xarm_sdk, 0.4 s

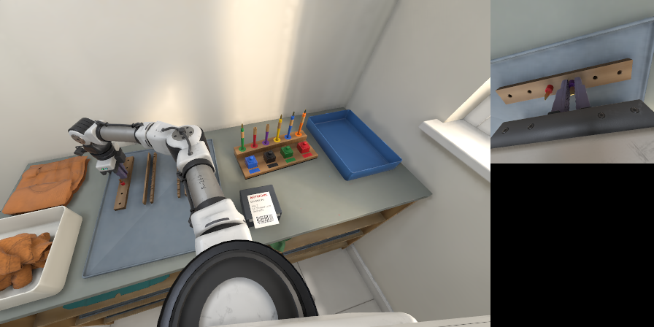R 717 446 852, 1 1 -100, 99 16 1, 11. Base. Camera 246 -6 1460, 62 -5 -78, -7 -100 0
arm.set_servo_cartesian([716.7, 445.8, 851.7, 179.4, -0.3, 99.0])
arm.set_gripper_position(86)
base.move(0.0, 0.0, 0.0)

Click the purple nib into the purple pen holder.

arm.set_servo_cartesian([718.6, 434.7, 909.1, 179.3, -0.3, 97.5])
arm.set_gripper_position(1)
